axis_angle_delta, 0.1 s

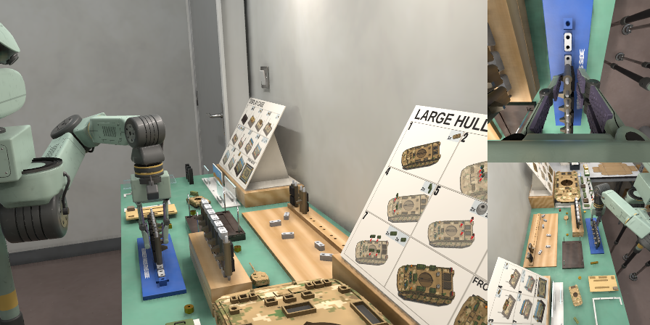R 465 28 886, 0 0 -100, -100 1 0, 29. Base. Camera 422 -1002 1275, 24 95 -22, 96 -26 -6

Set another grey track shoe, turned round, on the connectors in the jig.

position: 0.0 0.0 1.1
base: 0.0 0.0 0.0
